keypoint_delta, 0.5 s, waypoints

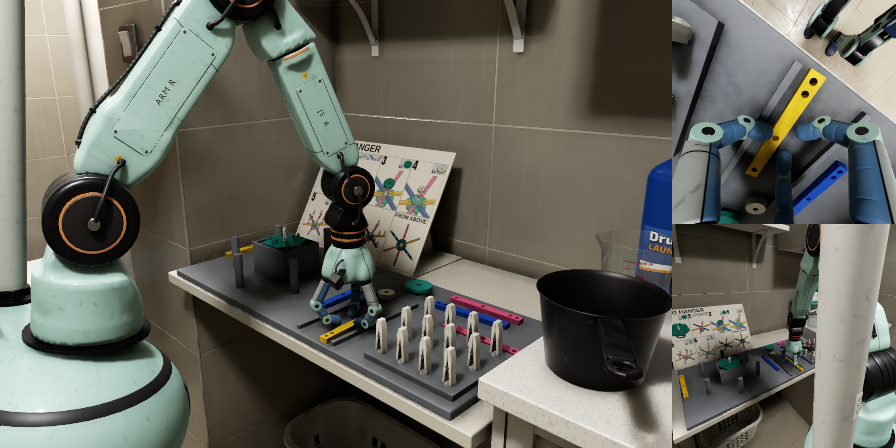R 13 455 929, 0 100 0, -72 0 70, 28, tips 0 -22 133, 19 11 132, -19 11 132. Base. Camera 479, -1 28 96, 100 2 0

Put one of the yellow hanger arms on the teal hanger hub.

R493504505501500500501500500t500500500i500501500m500501500
